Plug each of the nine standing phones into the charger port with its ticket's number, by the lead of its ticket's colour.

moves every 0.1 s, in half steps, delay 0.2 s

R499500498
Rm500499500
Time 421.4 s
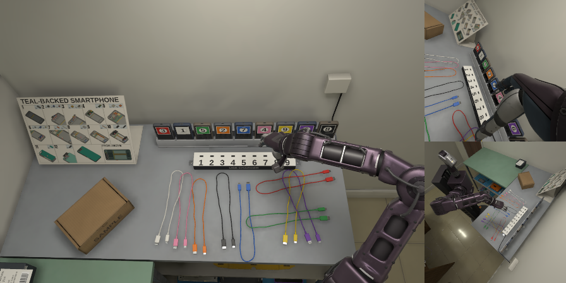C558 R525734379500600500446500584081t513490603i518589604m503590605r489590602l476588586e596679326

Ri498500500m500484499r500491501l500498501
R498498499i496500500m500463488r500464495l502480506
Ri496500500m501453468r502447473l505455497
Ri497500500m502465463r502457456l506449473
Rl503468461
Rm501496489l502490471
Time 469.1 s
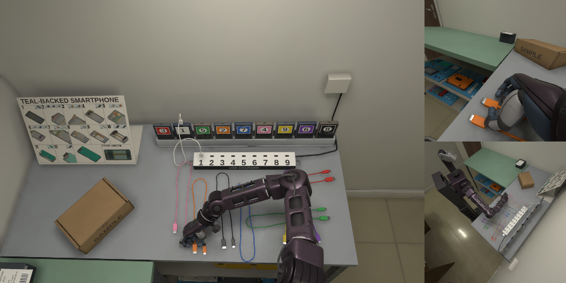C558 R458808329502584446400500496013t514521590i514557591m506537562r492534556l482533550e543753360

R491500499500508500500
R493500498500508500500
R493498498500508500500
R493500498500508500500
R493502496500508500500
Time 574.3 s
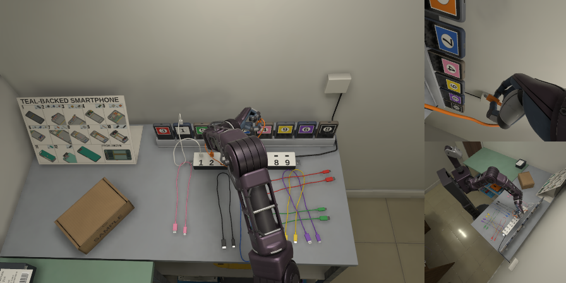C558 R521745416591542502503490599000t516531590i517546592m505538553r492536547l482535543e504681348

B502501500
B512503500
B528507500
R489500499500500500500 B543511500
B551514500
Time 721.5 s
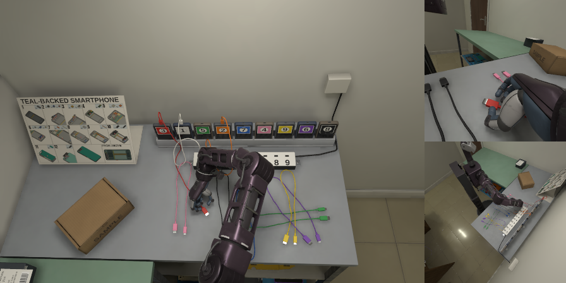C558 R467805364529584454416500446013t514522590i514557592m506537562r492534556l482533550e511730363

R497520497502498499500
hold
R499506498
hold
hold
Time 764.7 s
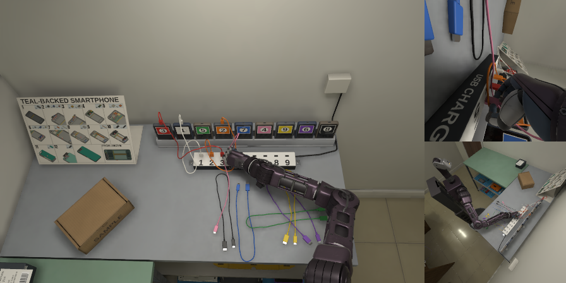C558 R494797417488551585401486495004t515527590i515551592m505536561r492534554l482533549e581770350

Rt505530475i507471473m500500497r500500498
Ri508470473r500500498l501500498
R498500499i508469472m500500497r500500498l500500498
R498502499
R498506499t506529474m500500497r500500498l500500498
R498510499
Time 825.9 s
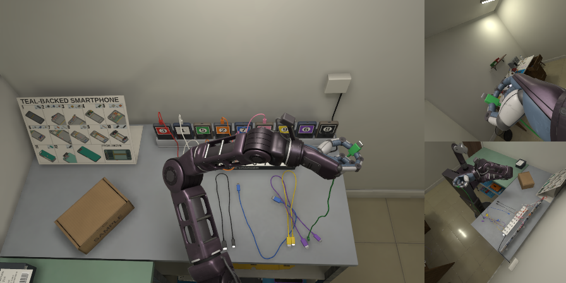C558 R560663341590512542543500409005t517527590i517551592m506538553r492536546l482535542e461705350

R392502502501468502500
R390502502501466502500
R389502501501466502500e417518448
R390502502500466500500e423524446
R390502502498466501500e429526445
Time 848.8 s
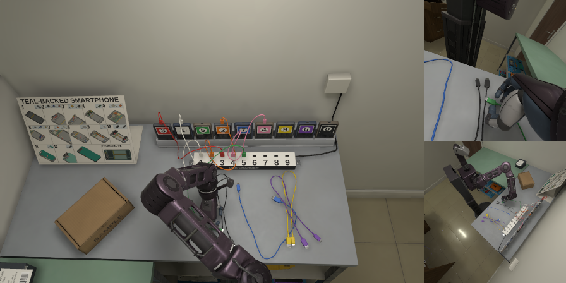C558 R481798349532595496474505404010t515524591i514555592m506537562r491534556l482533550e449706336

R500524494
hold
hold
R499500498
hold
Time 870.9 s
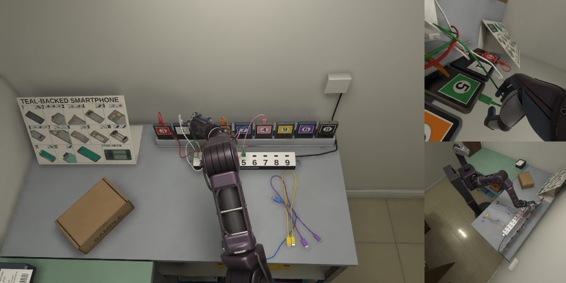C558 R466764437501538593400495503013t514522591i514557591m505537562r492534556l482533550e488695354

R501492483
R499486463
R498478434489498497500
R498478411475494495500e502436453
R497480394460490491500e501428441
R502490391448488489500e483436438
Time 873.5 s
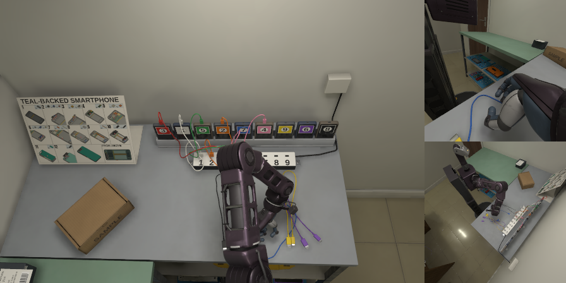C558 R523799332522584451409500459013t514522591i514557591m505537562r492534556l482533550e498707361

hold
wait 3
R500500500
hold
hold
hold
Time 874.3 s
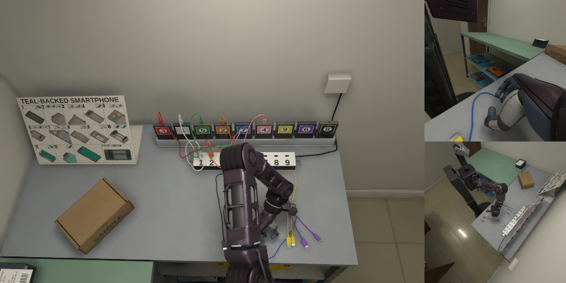C558 R523802332522584450409500459013t514522591i514557591m505537562r492534556l482533550e500710362

B496499500
B486495500
B471489501
B457484501
B449482501
B448482501
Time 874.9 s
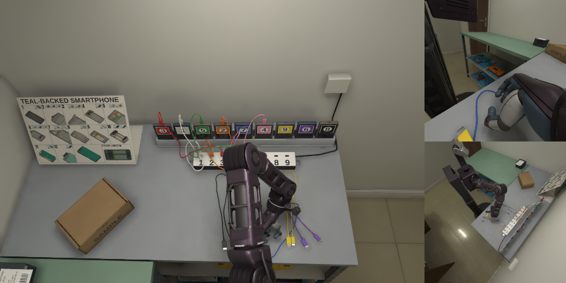C558 R527802332523584450409500459013t514522591i514557591m505537562r492534556l482533550e506711362

B452483502
B462486501
B478492500
hold
hold
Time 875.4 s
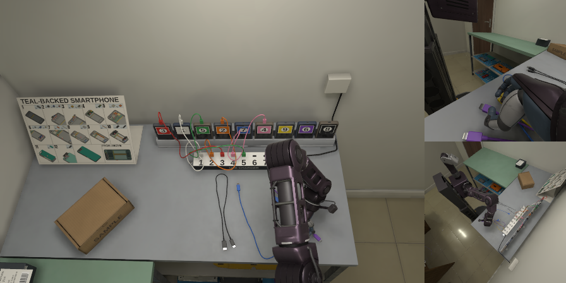C558 R555802333522584450409499459013t514522591i514557591m505537562r492534556l482533550e531711363

hold
hold
hold
hold
hold
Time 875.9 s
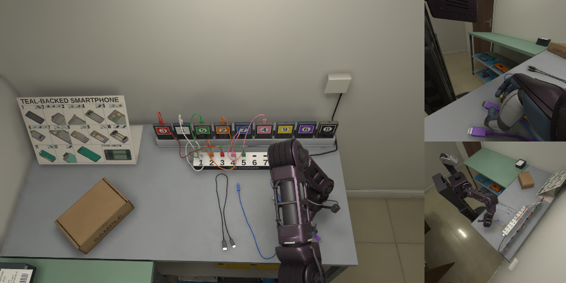C558 R556802333522584450409500459013t514522591i514557591m505537562r492534556l482533550e533711363

hold
R494512487
R491524478
R490536476
R490536482
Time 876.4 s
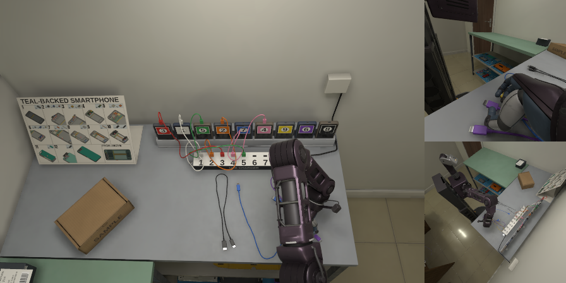C558 R556802333522584450409500459013t514522591i514557591m505537562r492534556l482533550e533711363

R492530494
R493518504
R491514513
R491514519
R493514517
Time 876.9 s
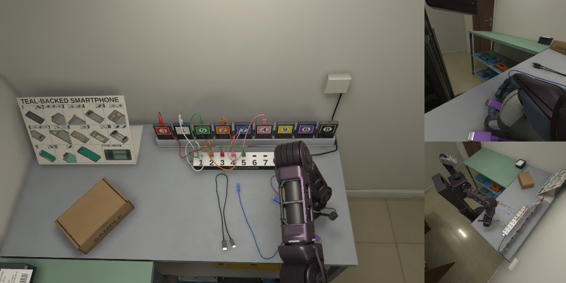C558 R555809330522584450409499459013t514522591i514557591m505537562r491533555l482533550e537715365

hold
Rr501501501
Rl500500501
hold
Rr500501501
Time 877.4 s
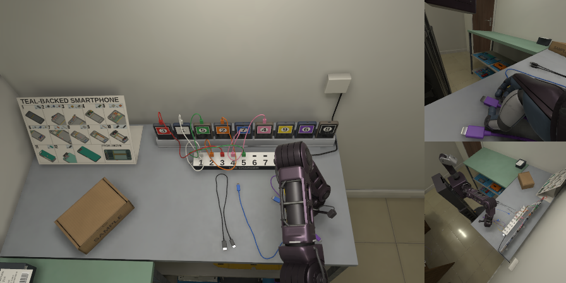C558 R554810332521585451409498459013t514522591i514557591m505537562r492533555l482533550e537715365

Ri500501500r500501501
Rt499505500i500496500
hold
Ri501495500
Ri501495500
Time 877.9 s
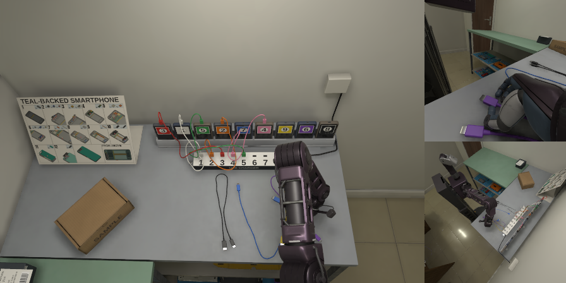C558 R553810333521584451409499459012t515522590i514556591m505537562r492534556l483533550e537715365

Ri501495500
Rt499501499i500497499r500500499
Rt500507497i501492496m500500497r500500497l500500498
Rt501512494i502488493
R499504498t501513495r500500497l500500498
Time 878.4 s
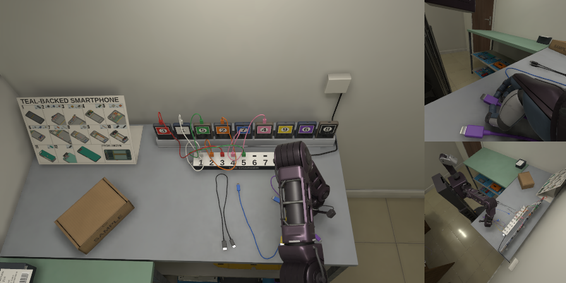C558 R553810333521584451409499459006t515525590i515551592m505537562r492534556l482533550e537715365

R499498498m500500497l500500498
R502490499i502488493r499500498
R502480499t501513494m500500497r499500498l500500498
R499472498499500498500m500500497r500500498
R497468497t501509496i502491496r500500498l500501498
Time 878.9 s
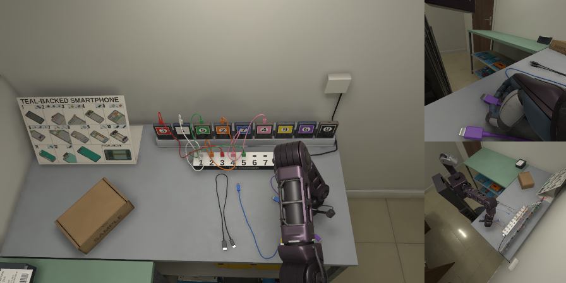C558 R553809333522584451409500459005t515526590i515551591m505537558r492534552l483533547e536715365

R497470497t500506498i501494498m500500498r500501498
R499482498i501494497m500500498r500501498l500501498
hold
Rm500501498r500501499l500501499
hold
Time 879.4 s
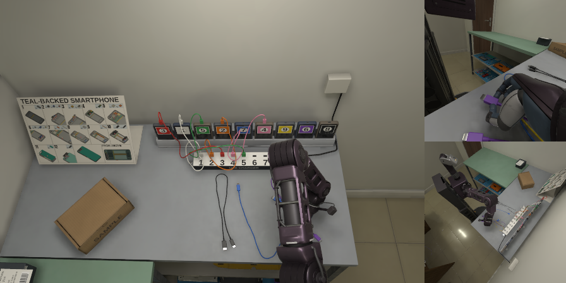C558 R553803332523584451409500459005t515526590i515551592m505537554r492534549l482534544e532710363

hold
hold
R494490506506502500500r500501499
R484478517513502502500
R473470534525504505500
R462468545536508508500
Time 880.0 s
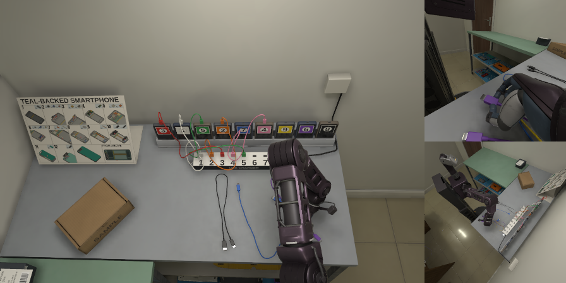C558 R553802334522585452409501460005t514526590i515551592m505538552r492536547l482535543e532710363

R454468560545510509500
R448468568552510511500
R443468574555512510500
R441468573556512512500
R441466573556512512500t501507497i501492496e495448462
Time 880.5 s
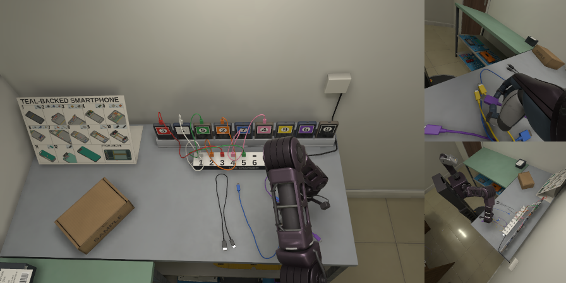C558 R542795348513598482406507467005t514526590i515551592m505538552r492536547l482535543e528695356

R443468572556512512500t501506497i501493496e478464469
R443468574556512512500t501508497i501492496e471474473
R441470575558512512500t501509496i502491495e480480477
R441470573558512512500t501510495i502489494e469490482
R443470574558512512500t501512495i502488494e468498491
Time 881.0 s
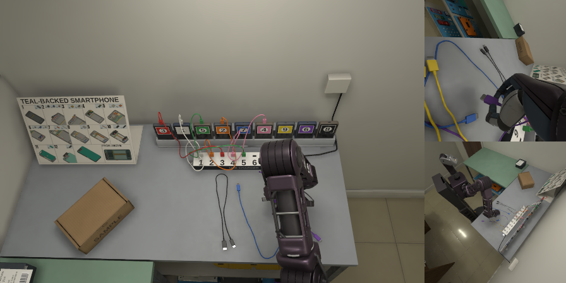C558 R528787368505596528402510481005t515526590i515551592m505538552r492536547l482535543e525683347

R447474579556510512500t502513494i503487493
R452482588555510510500
R469502604551510509500
R487520615545508509500e523560554
R499528611534506508500e538566557
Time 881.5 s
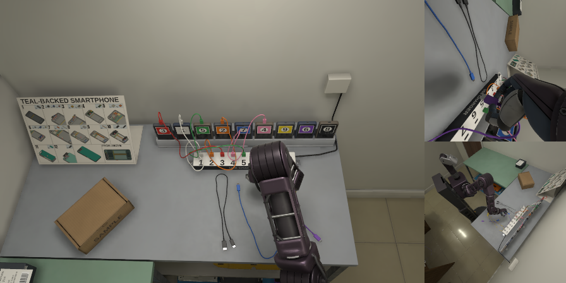C558 R515780390502573568400507495005t515526590i515550592m505538552r492536547l482535543e519683346

R503528597525506507500e536560548
R501522573516504504500
R500516548
R499508523
Rt500509496i502491495l500500499
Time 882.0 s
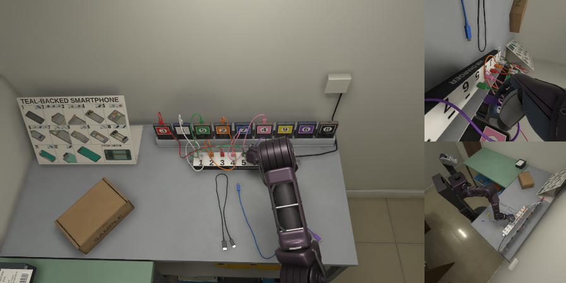C558 R515785414503556583400503501005t515526590i515550592m505538552r492536547l482535543e524696356

Rt500506498i501494497
hold
hold
R502508499502500501500t500506497
R502518501502498501500
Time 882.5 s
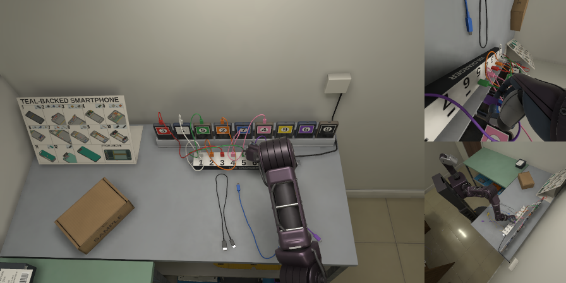C558 R515786416502556583400503501006t515526591i515550592m505538552r492536547l482535542e524698357

R503524503502498501500
R502526501
R502524499501500502500
R499518498
R499510498
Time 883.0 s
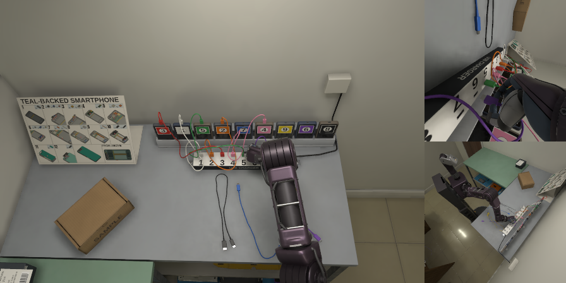C558 R516791417501555584400502500006t514526590i515550592m505538552r492536547l482535542e526702359

hold
hold
hold
R499500496498496501500
R496500495498494501500
R499502496498494501500
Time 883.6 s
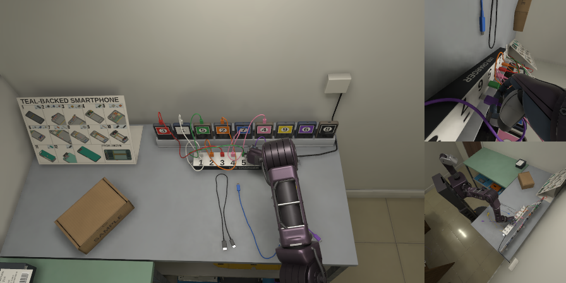C558 R516793417501555584400501500006t514526590i515550592m505538552r492536547l482535542e527705361

R499504498
R499506498
R499504498
hold
Rt502508497i502492496
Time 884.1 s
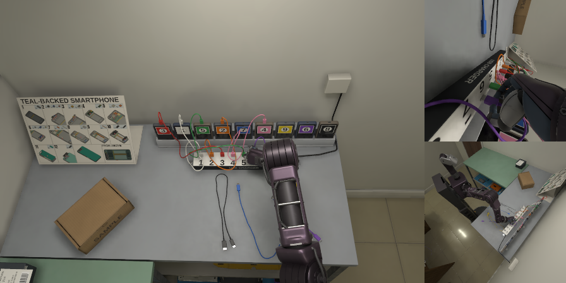C558 R515794416498556583400501497006t514526590i515550592m505538552r492536547l482535542e528705361

Rt502509496i502491495
Rt502510496i502490494
Rt502511495i502489493
Rt502513495i502488493
Rt502513494i501487493
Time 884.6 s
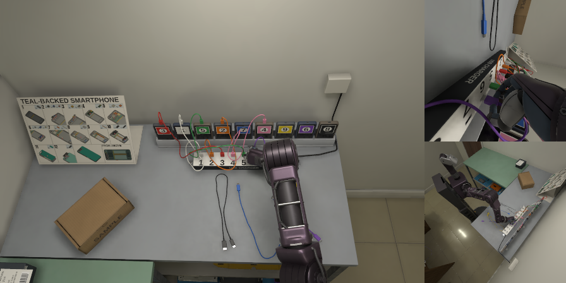C558 R515794416498556583400501497005t514526590i516550592m505538552r492536547l482535542e528706361

hold
hold
hold
R504502499499506504500t504516492i497485490m500500501l500500501
R504504501500510508500t506525484i499477482r500500501
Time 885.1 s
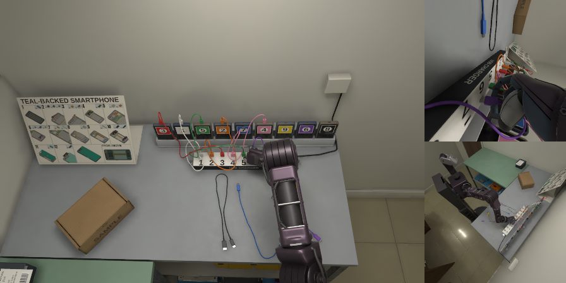C558 R515794416498556583400501497004t512527590i521550592m505538552r492536547l482535542e528706361

R504506501502508512500t507530476i501472473
R504506499502504512500i506471471r499500500
R504508499500502513500t509530475
R504510499500500513500t509529476i507469470
R504512499499500511500e531518507
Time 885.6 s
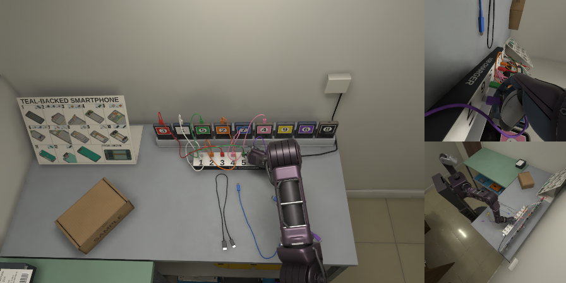C558 R516795416497555583400493501003t511530589i516553593m505538553r491536548l481535543e530707362

R502514499500500506500e533516506
hold
Rt509525479
hold
hold
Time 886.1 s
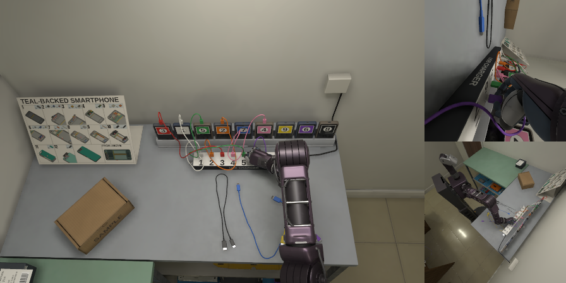C558 R517796416494555583401487501001t510534588i515557593m505538553r491536547l481535543e536710363

R502504499
R504506499501502502500
R504508499501508502500
R503512497500514500500
R501514498499512498500
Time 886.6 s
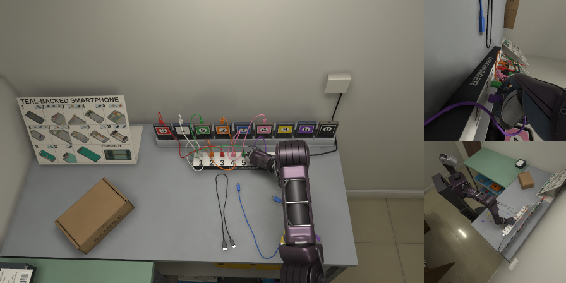C558 R517796416494555584401486502001t510534588i515557593m505538553r491536547l481535543e536710363

R502516499
R502514499498490499500
R502514501499478498500
R504510499
R503512497499494498500
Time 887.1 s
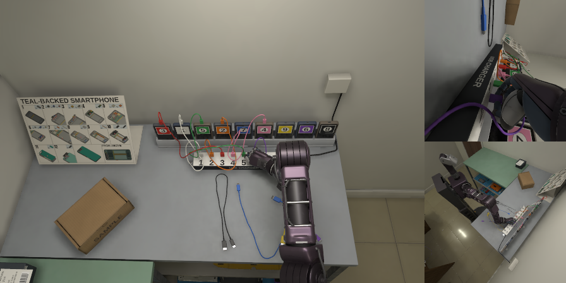C558 R517798416495555583401486504000t510535587i514557593m505538553r491536547l481535543e536711364

R501512498498502499500t509522482i509464470
hold
hold
R499502498499500498500
R499496498
R499494498
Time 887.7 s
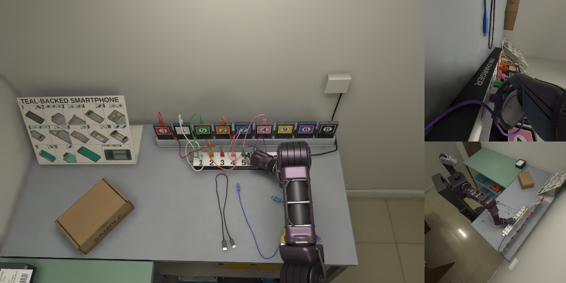C558 R517798416492555583401485500000t509535587i514558592m505538553r491536548l481535543e537712364

hold
hold
hold
R501500496
R503504497
R503508497
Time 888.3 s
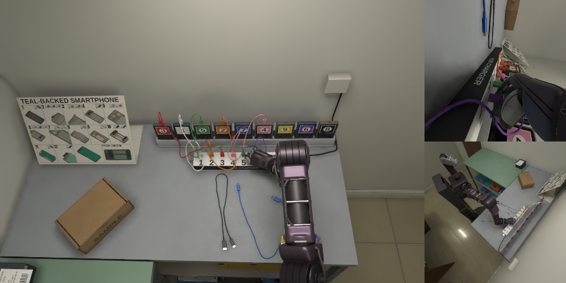C558 R517797416492555583401486500001t511535587i515558593m505538553r491536547l481535543e536711364

R503510497
R503512497
R505514496
hold
hold
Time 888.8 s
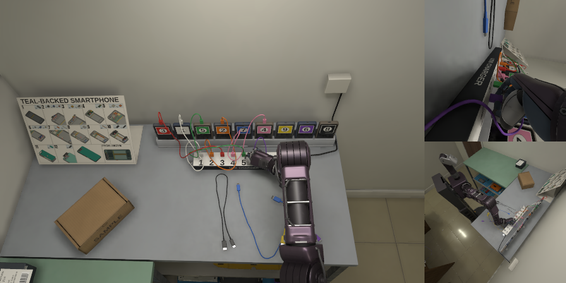C558 R517798416492554584401485500000t510535587i514558592m505538553r491536547l481535543e537712364

hold
R501504498
R499496498
R499494498
hold
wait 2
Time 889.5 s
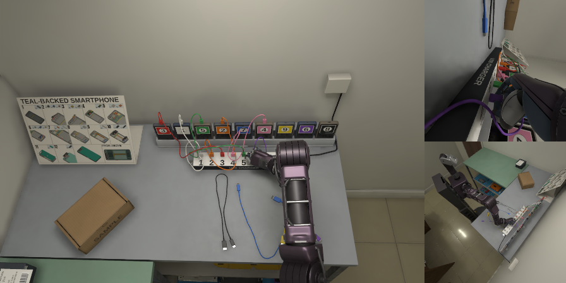C558 R517798416492555583401486500000t510535587i514558592m505538553r491536547l481535543e537711364

R501500496
R503502497
R505506496
R505508496
R505508496
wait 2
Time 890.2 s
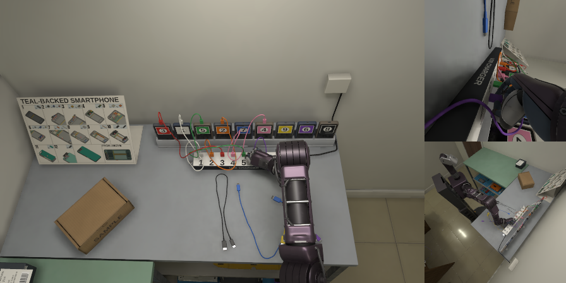C558 R517798416492554584401486500000t510535587i514558592m505538553r491536547l481535543e537712364

R499502496t508520484i508466475
R493500498t506509495i505475487m500499504r500500501l501500501
R493498498t505494502i502491497m500499507r501498506l501498505
R495500497t504489503i500498499m500500506r501498507l501498506
Rt504491502m500500505r500499506
Rt502492502m500500503r500499502l500500503
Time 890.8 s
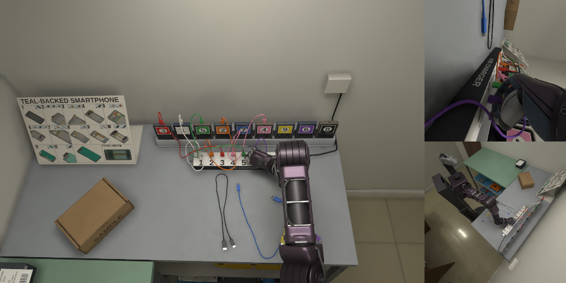C558 R516797416492555583401486500003t513530589i515554592m505537558r492535551l482533546e536711364

Rt500497501r500500501
Rt499500500i500500499r500500501
hold
R500494492t500499499i500501499
R502486479t500499500e507486496
R502472460495502504500i500501500e514468490
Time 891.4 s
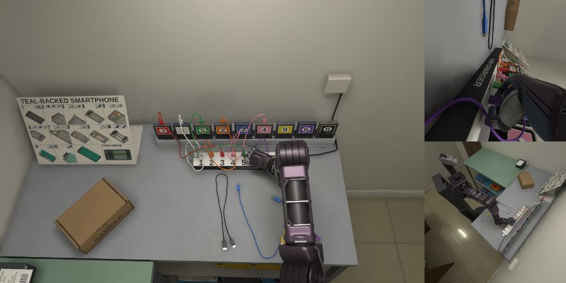C558 R517798416492555583401486500011t514523591i514556591m505537562r492534555l482533550e536711364

R502460439488508508500e507450481
R502452426477514515500
R499452421467522523500
R500456425461526529500e489440470
R500464433457528530500
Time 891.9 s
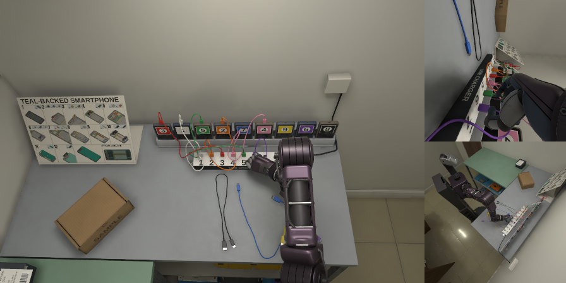C558 R517790404493563578402480508013t514522591i514558591m505537562r492534555l482533550e537702360

R504476446457530532500
R509494462459530531500e509480489
R515506473461532531500e501496498
R515514481461532529500e494504502
R513514481461532529500e493506504
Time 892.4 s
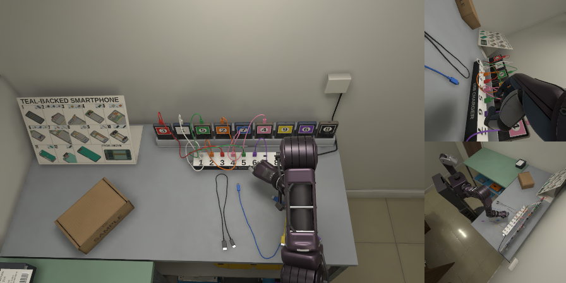C558 R518785389490584554416464541013t514522591i514558591m505537562r492534555l482533550e537690354

R513514481461532531500e494508506
R515516481463534530500e504508507
R517516480463536530500e506510506
R517516480463538528500e504510505
R517514480465538528500e504510505
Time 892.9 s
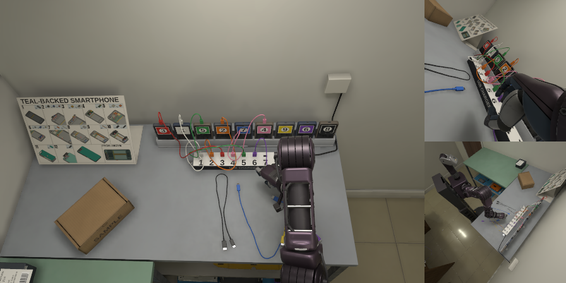C558 R522789384479593529442464573013t514522591i514558591m505537562r492534555l482533550e535692355

R515516481465538530500e500512508
R515514481465540530500e502514508
R515516481467540529500e495516510
R515516481469542528500e503514510
R515520481470540526500
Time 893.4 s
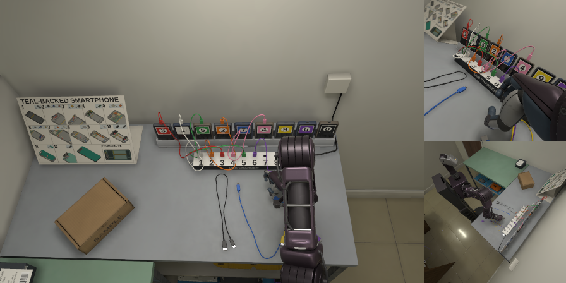C558 R525793379461592511477479595013t514522591i514558591m505537562r492534555l482533550e536694356

R513526481474536523500e512526513
R510534486480526517500e505536517
R504538493490516509500
R501530496
R499516496498502501500
